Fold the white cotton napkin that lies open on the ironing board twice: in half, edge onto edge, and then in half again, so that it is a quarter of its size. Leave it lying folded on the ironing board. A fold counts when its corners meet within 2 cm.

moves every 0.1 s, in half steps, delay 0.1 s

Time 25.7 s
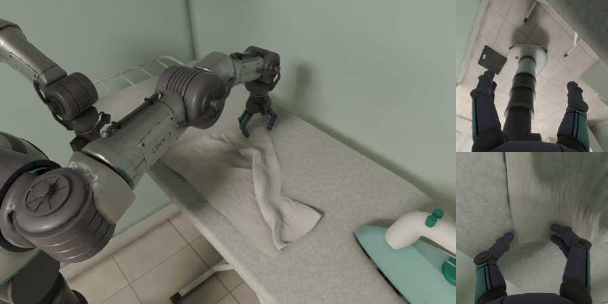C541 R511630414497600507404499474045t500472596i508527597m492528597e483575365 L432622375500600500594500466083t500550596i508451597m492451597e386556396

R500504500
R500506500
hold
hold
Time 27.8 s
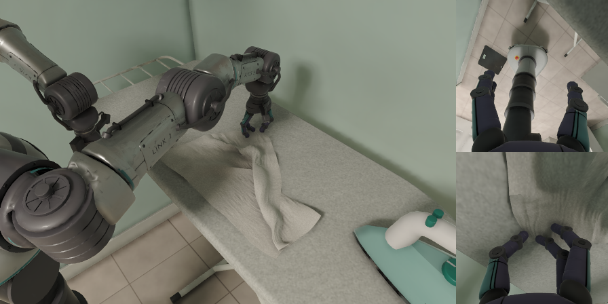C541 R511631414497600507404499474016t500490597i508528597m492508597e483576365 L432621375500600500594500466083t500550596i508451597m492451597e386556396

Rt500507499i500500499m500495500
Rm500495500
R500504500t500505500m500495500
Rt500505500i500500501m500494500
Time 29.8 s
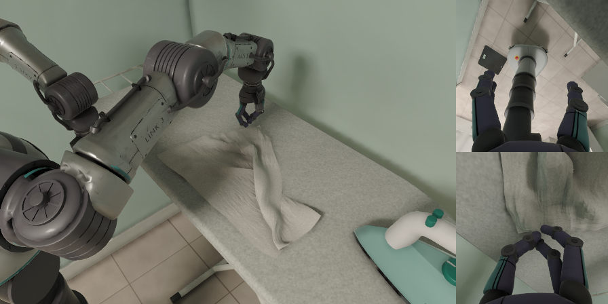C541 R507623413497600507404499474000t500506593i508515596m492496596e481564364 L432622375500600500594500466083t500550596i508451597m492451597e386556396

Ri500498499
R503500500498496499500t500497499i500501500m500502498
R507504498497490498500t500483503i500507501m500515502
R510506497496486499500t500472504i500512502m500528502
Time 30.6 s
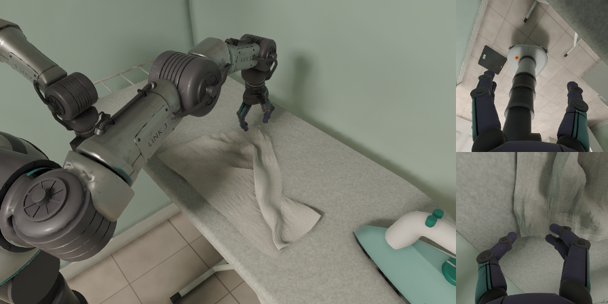C541 R509624412499600502408500462040t500474596i508527597m492524597e482569364 L432622375500600500594500466083t500550596i508451597m492451597e386556396

hold
Rm500501500
hold
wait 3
R500510500
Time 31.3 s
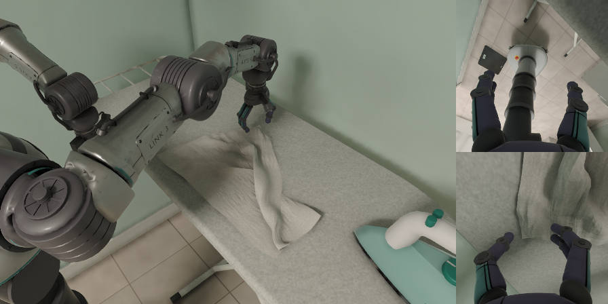C541 R510625412499600502409500459045t500472596i508528597m492528597e482571365 L432622375500600500594500466083t500550596i508451597m492451597e386556396

R498522499497498500500
R498528499
R498524499
R500514500498500499500
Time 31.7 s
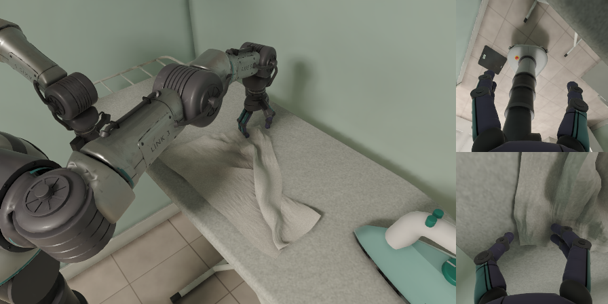C541 R510629412499600500409499458045t500472596i508528597m492528597e482575365 L432622375500600500594500466083t500550596i508451597m492451597e386556396

hold
R500502500500500500500
hold
hold
hold
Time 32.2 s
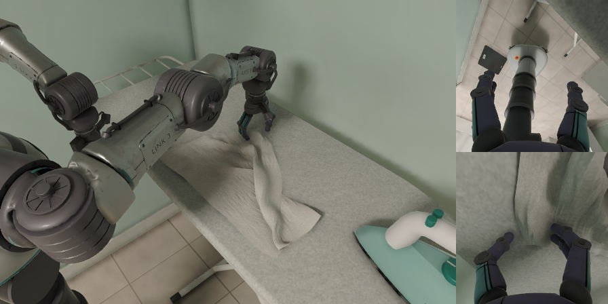C541 R510631412500600500409499458045t500472596i508528597m492528597e482577365 L432622375500600500594500466083t500550596i508451597m492451597e386556396

hold
R498502499
hold
R500504500
R500504500
hold
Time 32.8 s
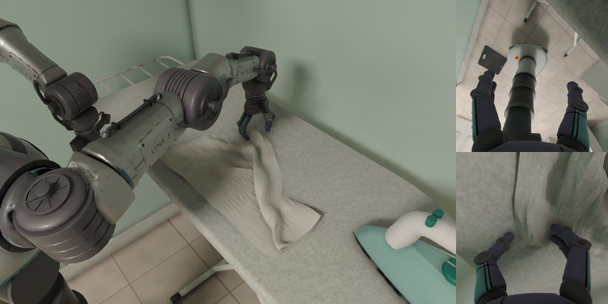C541 R510631412499600500409500458045t500472596i508527597m492528597e482577365 L432621375500600500594500466083t500550596i508451597m492451597e386556396

hold
Rt500502500i500498500m500498500
Rt500505500i500495500m500495500
hold
Rt500505500i500495500m500495500
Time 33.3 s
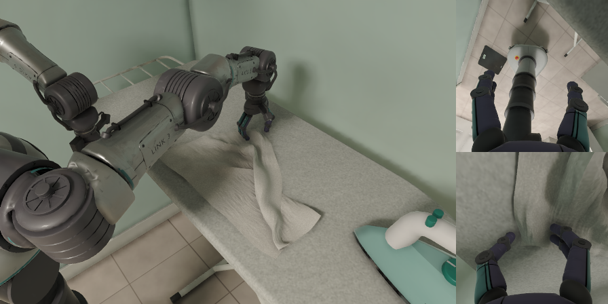C541 R510631412499600500409499458041t500474596i508526596m492527596e482577365 L432621375500600500594500466083t500550596i508451597m492451597e386556396

Rt500505500i500495500m500495500
Rt500505500
Rt500505500i500495500m500495500
Rt500505500i500495500
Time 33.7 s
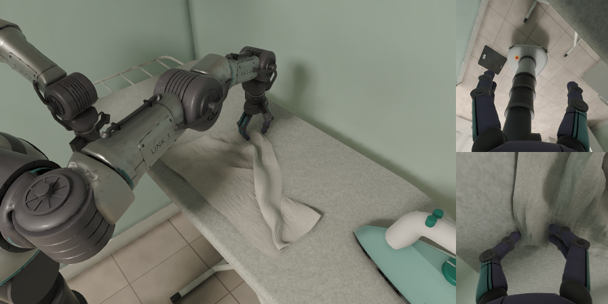C541 R510631412499600500409499458034t500480596i508525597m492525597e482577365 L432621375500600500594500466083t500550596i508451597m492451597e386556396

Rt500505500m500495500
Rt500505500i500495500
Rt500505500m500495500
Rt500505500i500495500
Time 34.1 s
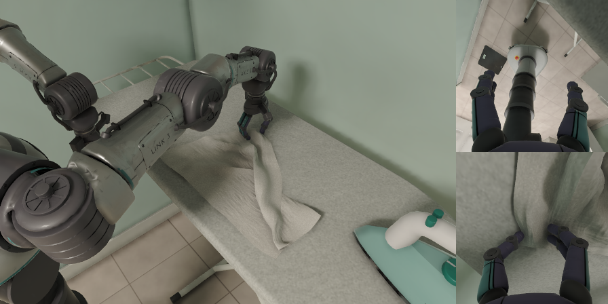C541 R510631412499600500409499458027t500485596i508523597m492523597e482577365 L432621375500600500594500466083t500550596i508451597m492451597e386556396

Rt500506500i500495500m500495500
Rt500506500i500495500
Rt500506500i500495500m500495500
Rt500506500i500495500m500495500
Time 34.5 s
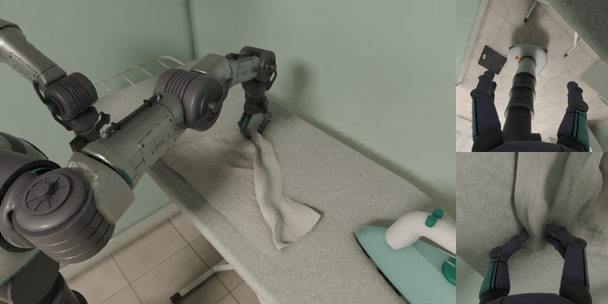C541 R510631412499600500409499458019t500491596i508521597m492521597e482577365 L432621375500600500594500466083t500550596i508451597m492451597e386556396

Rt500506500i500495500m500495500
Rt500506500i500495500m500495500
Rt500506500i500495500m500495500
Ri500495500m500495500
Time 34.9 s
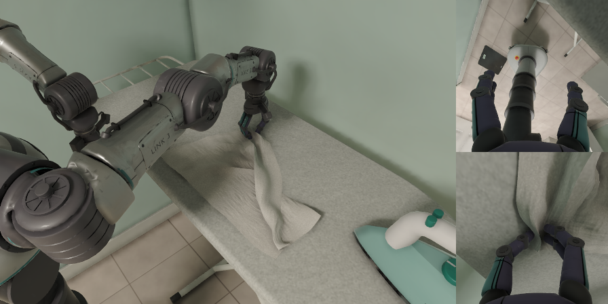C541 R510631412499600500409499458010t500498597i508519597m492519597e482577365 L432621375500600500594500466083t500550596i508451597m492451597e386556396

Ri500494500m500494500
hold
Ri500494500m500494500
Ri500494499m500494499
R503504500i500493499m500493499
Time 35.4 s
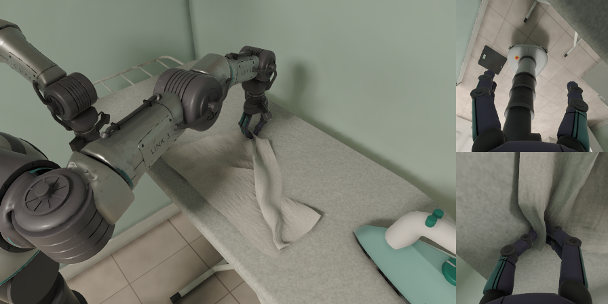C541 R509631412499600500409499458004t500501597i508516597m492517597e482577365 L432621375500600500594500466083t500550596i508451597m492451597e386556396

hold
Ri500494500m500498500
Ri500494500
hold
Rt500503498i500496499m500497499
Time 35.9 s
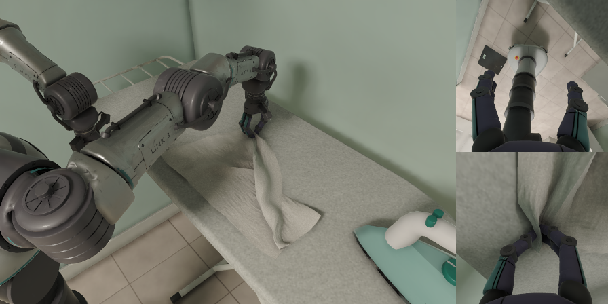C541 R510631412499600500409499458002t500501597i508512598m492515597e482576365 L432621375500600500594500466083t500550596i508451597m492451597e386556396

Rt500508496i500493497m500494498
Rt500511493i500490496m500491497
R500502500t500511493i500489496
R500502500
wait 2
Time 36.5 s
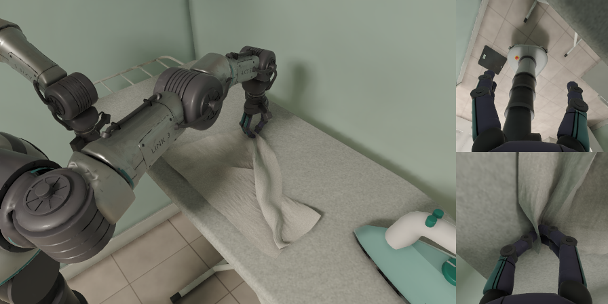C541 R510631412500600500409500458000t500502596i508512597m492514597e482576365 L432621375500600500594500466083t500550596i508451597m492451597e386556396

R497490498
R492480497
R489472494
R488466493
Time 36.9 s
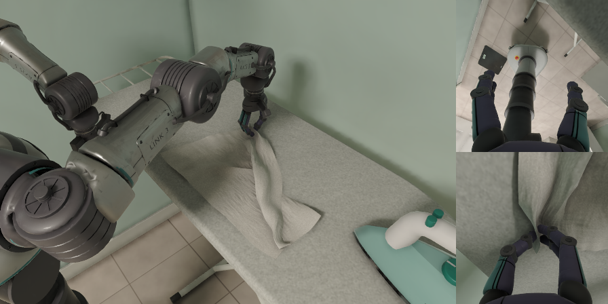C541 R509628412500600500409500458000t500502596i508511597m492514597e481573365 L432622375500600500594500466083t500550596i508451597m492451597e386556396

R488468493
R491476495
R494488498
R498496499
